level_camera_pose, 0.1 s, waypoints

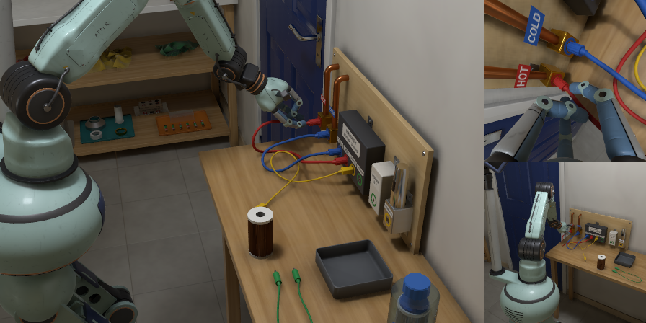R 137 830 1527, 74 67 6, -67 75 -2, 24, tips 0 26 111, 14 8 147, -15 9 147. Base. Camera 920, -2 53 85, 100 3 0
R534708632574567506433575498024t500500500i500500500m500500500 B500500500

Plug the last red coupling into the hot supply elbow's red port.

R532704628575566499435575506024t500500499
